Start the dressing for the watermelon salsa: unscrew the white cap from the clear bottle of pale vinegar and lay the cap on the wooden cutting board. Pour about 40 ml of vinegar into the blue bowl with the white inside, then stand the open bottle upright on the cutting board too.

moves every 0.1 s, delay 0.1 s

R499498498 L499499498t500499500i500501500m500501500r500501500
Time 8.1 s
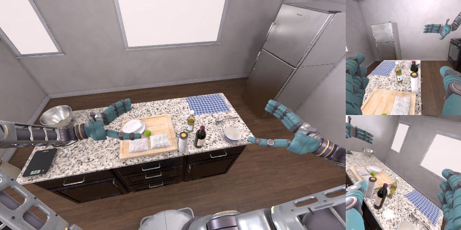C546 R623642375425507566559461571202t500381732i537616735m500616735r463616735e629554268 L439646385592507539538512408202t500620732i537383734m500383734r463383734e376553282

R496498501499500500500t500506500i500494500m500494500r500494500 L502502501t500494500i500506500m500506500r500506500
R491498506497500500500t500511500i500489500m500489500r500489500 L506506506500501500500t500488500i500512500m500512500r500512500
R486497510495500500500t500511500i500489500m500489500r500489500 L510511511499502500500t500489500i500512500m500512500r500512500
R484497512493501501500t500509499i500489499m500489499r500489499 L513514515t500490500i500511500m500511500r500511500
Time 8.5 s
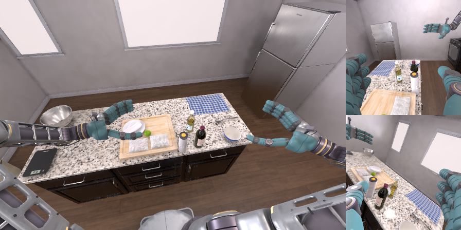C546 R619642377425509566559465573187t500391732i537606735m500606735r463606735e627553270 L442649388592507538537511408186t500609732i537395735m500395735r463395735e375556286

R482497513492501501500t500507499i500489499m500489499r500489499 L517518517499502501500t500493500i500511500m500511500r500511500
R480497514492501500500t500506500i500489500m500489500r500489500 L520522520499502501500t500494500i500511500m500511500r500511500
R478497518490501500500t500507500i500488500m500488500r500488500 L522525522498502501500t500494500i500511500m500511500r500511500
R475497520489502500500t500508500i500487500m500487500r500487500 L523526524498502501500t500493500i500511500m500511500r500511500
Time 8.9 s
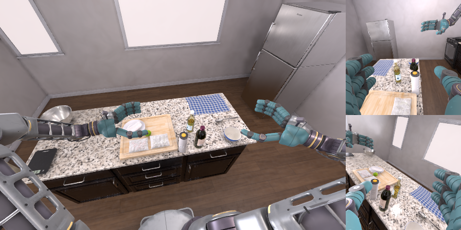C546 R612642385426517565561476576166t500398732i537592735m500592735r463592735e621548272 L451659397594508533532509406165t500601733i537408735m500408735r463408735e375565298

R473498521488502500500t500508500i500488500m500488500r500488500 L523526525499501502500t500492500i500511500m500511500r500511500
R473497521488503500500t500509499i500488500m500488500r500488500 L524526524499501502500t500491499i500511500m500511500r500511500
R473497521488503501500t500509499i500487500m500487500r500487500 L524526524498501502500t500491499i500512500m500512500r500512500
R473498521488504501500t500509500i500488500m500488500r500488500 L525526524498501502500t500491499i500512500m500512500r500512500
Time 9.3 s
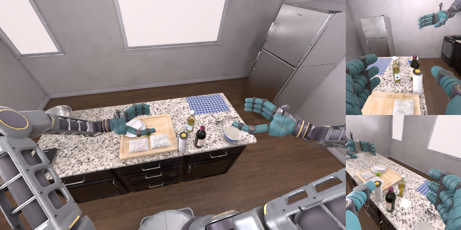C546 R601642394427527563563491577140t500409732i537577734m500577734r463577734e614542274 L462671408595510528528507404142t500591732i537421735m500421735r463421735e378576311

R474499522487504500500t500510500i500495500m500495500r500495500 L524526525499501502500t500490500i500512500m500512500r500512500
R473498522487504500500t500511500i500496500m500496500r500496500 L524526525499501501500t500490500i500505500m500505500r500505500
R472499521487505500500t500512500 L523526525498501501500t500489500i500504500m500504500r500504500e517527529
R472500521487505500500t500512500 L524526524498501502500t500488500i500502500m500502500r500502500
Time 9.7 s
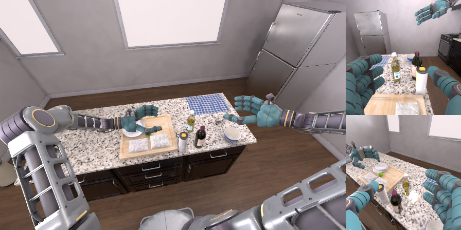C546 R589643404430538561568508573122t500420732i537570734m500570734r463570734e608538276 L473683418597512523523505403122t500581732i537431735m500431735r463431735e384588324

R473500521486506500500t500505500i500496500m500496500r500496500 L524526524499501502500t500495500i500500499m500500499r500501500
R473500522486506499500t500501500i500499500m500499500r500499500 L524526525499500502500t500496500i500504500m500504500r500504500
R473500522486507499500t500501500 L524526525499500502500i500501500m500501500r500501500
R473500522486508499500t500508500i500497500m500497500r500497500 L524526525499500501500t500495500
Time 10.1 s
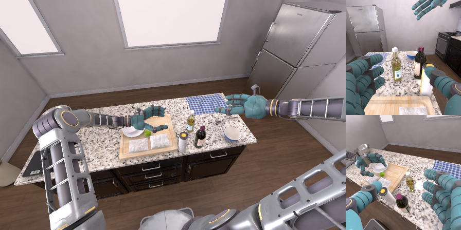C546 R577645415436553556574526562114t500426732i537568734m500568734r463568734e603536279 L485697431597515518518503402112t500574732i537434734m500434734r463434735e392602335

R473502521486508499500t500503500i500501500m500501500r500501500 L525526524499501501500t500498500r500500499
R473503521486508499500 L525526523499500501500t500491500i500504500m500504500r500504500
R475503520486509499500 L526527521499500502500t500498500i500499500m500499500r500499500
R476503519486509499500 L526528519499500501500t500498500i500499500m500499500r500499500
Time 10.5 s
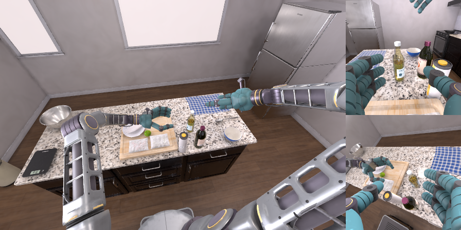C546 R568648424441563551580536547111t500429732i537568734m500568734r463568734e601537283 L495707439598516514514501401105t500569732i537435735m500435735r463435734e403618344

R477504517487509499500 L525526517
R479504516489509499500 L524525514500498501500r500499500e525531513
R482504513490509498500 L522522511500498501500e523527510
R484503511491508498500 L521520508500499501500
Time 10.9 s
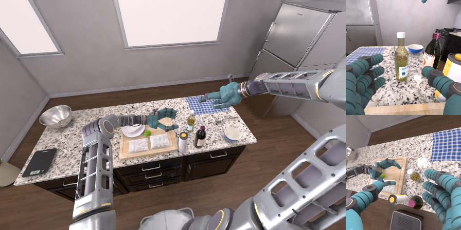C546 R559651431448573544586543529111t500429732i537568734m500568734r463568734e599538291 L506719445598517512512500401107t500569732i537434734m500434734r463434734e413632349

R486503510492507499500 L517518505
R487503508493506499500 L515515503
R489503506494506499500e499506516 L513512502
R490502505496505498500 L511509501
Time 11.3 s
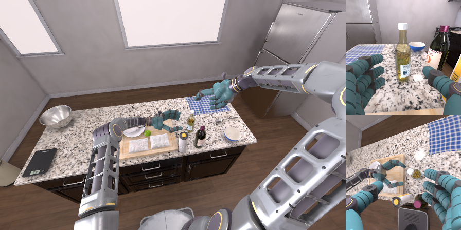C546 R554654435454579540588545513111t500429732i537568734m500568734r463568734e597540297 L514728448598517512512500401107t500569732i537434734m500434734r463433734e419640351

R494501503498504499500 L506505500
L502502498
R499497499500500500500 L499499498
R499497498
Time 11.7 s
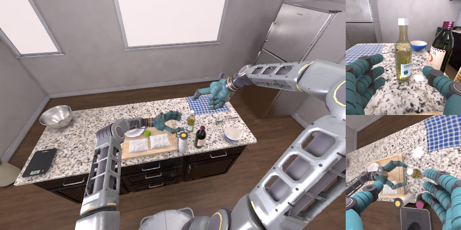C546 R553654436455580539589544511111t500429732i537568734m500568734r463568734e596540298 L515729448598517513513500401107t500569732i537434734m500434734r463433734e420642351

hold
hold
hold
R498496497 L499496497
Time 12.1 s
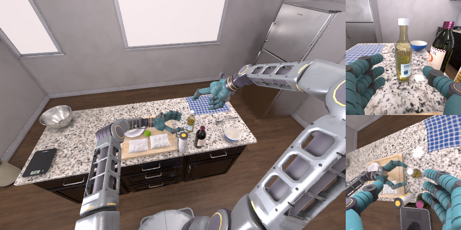C546 R553654436455580539589544511111t500429732i537568734m500568734r463568734e596540299 L515729448598517513513500401107t500569732i537434734m500434734r463433734e420641351

R498496496
hold
hold
hold
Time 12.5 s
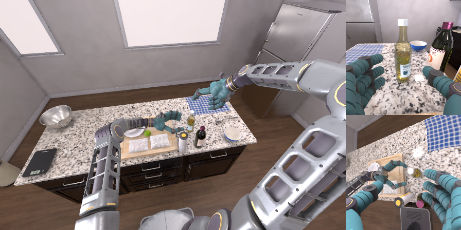C546 R553654436455580539589544511111t500429732i537568734m500568734r463568734e596540298 L515729448598517513513500401107t500569732i537434734m500434734r463433734e419641351

R496501502498502499500t500502500i500498500m500498500r500498500 L505499499500499500500
R492503505495505499500t500507500i500493500m500493500r500493500 L511500498500498500500i500501500m500501500r500501500
R488506508493507498500t500512500i500488500m500488500r500488500 L518502499500497500500
R487508509491508497500t500512500i500488500m500488500r500488500 L521503500500496500500
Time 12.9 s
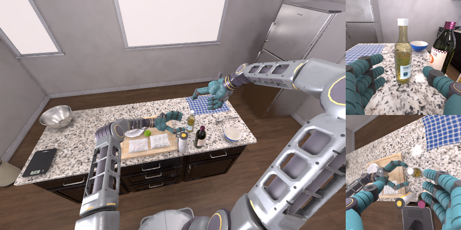C546 R550656438458583537590544502100t500434732i537563734m500563734r463563734e594541303 L520730448597517515516500401107t500569732i537434735m500434735r463434734e420640351

R485511510489510497500t500512500i500488500m500488500r500488500 L525503500500495500500
R484513512488512496500t500512500i500488500m500488500r500488500 L526502499500492500500t500497500i500503500m500503500r500503500
R483515512488514495500t500512500i500488500m500488500r500488500 L523502499500490500500t500498500i500501500m500501500r500501500
R483516512488516494500t500512500i500488500m500488500r500488500 L519501499500490500500t500492500i500504500m500504500r500504500
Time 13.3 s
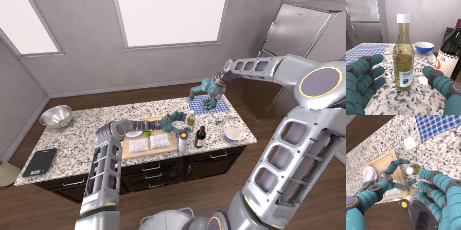C546 R545662443467591526590538479072t500448732i537548734m500548734r463548734e586545315 L531732449595517526526500403104t500568732i537435735m500435735r463435734e420637351

R484517511488517493500t500501500i500499500m500499500r500499500 L515500499500491500500t500496500i500504500m500504500r500504500
R486518510489516492500t500506499i500497500m500497500r500497500e480511523 L512500499500492500500t500493500i500508500m500508500r500508500e498499500
R489517507490515492500t500503500i500498500m500498500r500498500e470518533 L509500499500493500500t500495500i500511500m500511500r500511500
R492516506491515493500t500505500i500495500m500495500r500495500 L508499498500495500500t500493500i500512500m500512500r500512500
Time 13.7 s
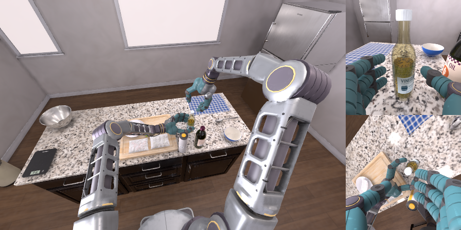C546 R540672448483598514583522449059t500455732i537542734m500542734r463542734e575550329 L537733450591517538539500408088t500561732i537445735m500445735r463445735e417636351

R491514504492513494500t500501500i500499500m500499500r500499500 Lt500489500i500512500m500512500r500512500
R493512503493512493500t500509498i500495499m500495499r500495499 Lt500488500i500512500m500512500r500512500
R495511501494511494500t500502500i500498500m500499500r500499500 Lt500488500i500512500m500512500r500512500
R495511501496509494500t500505499i500497500m500497500r500497500 Lt500488500i500511500m500505500r500511500
